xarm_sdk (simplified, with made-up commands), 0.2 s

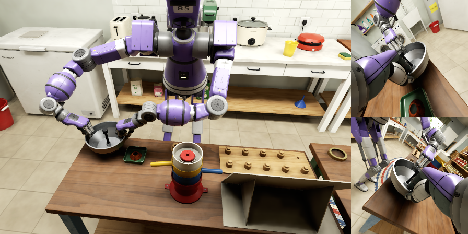R 369 -446 88, 0 17 -99, -1 99 17, 0, tips 15 40 124, 22 53 125, 5 54 125, -12 57 122. L 368 -259 88, 0 -17 -98, -1 98 -17, 0, tips 15 -40 124, 23 -54 125, 7 -53 125, -10 -41 58. Base. Camera 1124 70 827, -78 -8 -62, -10 99 0
right.set_servo_cartesian([369.5, -445.5, 87.8, 170.3, 0.2, -179.4])
right.set_gripper_position(0)
right.move_thumb(15.2, 39.5, 124.2)
right.move_index(21.6, 53.0, 124.7)
right.move_middle(4.7, 54.5, 125.3)
right.move_ring(-12.1, 57.2, 121.6)
left.set_servo_cartesian([368.3, -259.0, 87.7, -170.1, 0.1, -179.6])
left.set_gripper_position(0)
left.move_thumb(15.3, -39.6, 123.8)
left.move_index(23.5, -54.5, 124.9)
left.move_middle(6.5, -53.2, 124.8)
left.move_ring(-9.8, -41.1, 57.8)
base.move(0.0, 0.0, 0.0)

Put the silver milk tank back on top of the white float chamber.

right.set_servo_cartesian([369.4, -445.4, 124.7, 170.2, 0.1, -179.5])
right.move_thumb(17.1, 59.4, 116.3)
right.move_index(20.0, 43.8, 120.7)
right.move_middle(4.8, 46.7, 121.4)
right.move_ring(-11.8, 54.1, 120.5)
left.set_servo_cartesian([368.2, -258.9, 123.4, -170.1, 0.1, -179.6])
left.move_thumb(17.3, -57.6, 116.8)
left.move_index(21.9, -46.6, 122.0)
left.move_middle(5.2, -44.8, 120.8)
left.move_ring(-9.8, -41.5, 57.0)
base.move(0.1, -0.1, 0.0)
